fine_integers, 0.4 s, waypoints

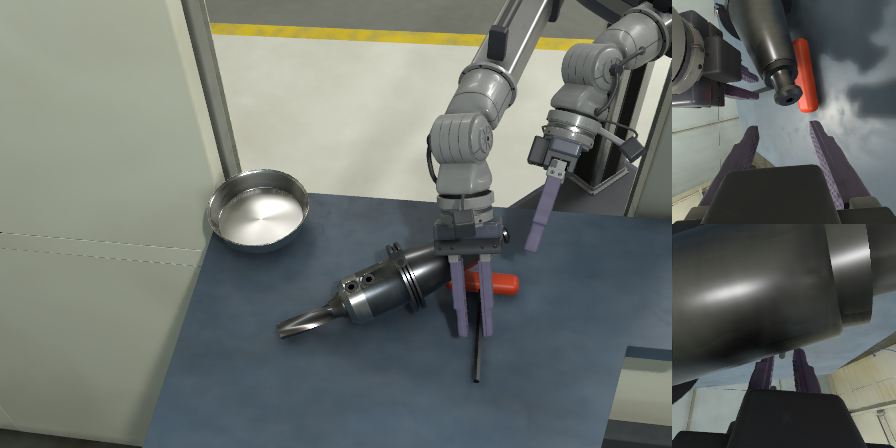R 753 306 44, 31 53 -79, -70 69 19, 19. L 624 272 79, 68 35 -64, -52 -38 -76, 55. Camera 1184 698 930, -34 -55 -76, -81 58 -6
75282,30640,4361,-9108,24010,5554,1942,62422,27218,7855,-20609,11207,-6195,5500

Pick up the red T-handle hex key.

74722,30612,2044,-10046,25654,4967,1942,62429,27223,7838,-20603,11203,-6199,5500
